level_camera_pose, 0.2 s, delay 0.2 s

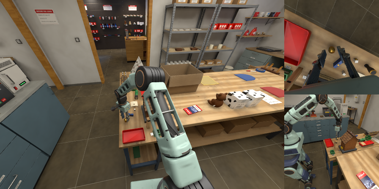R -146 688 538, 0 100 0, -78 0 62, 46. Base. Camera 739, 0 62 78, 100 0 0
R464672385500600500422500562046 B500500500

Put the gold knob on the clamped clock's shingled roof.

R464676385500600501422500562046
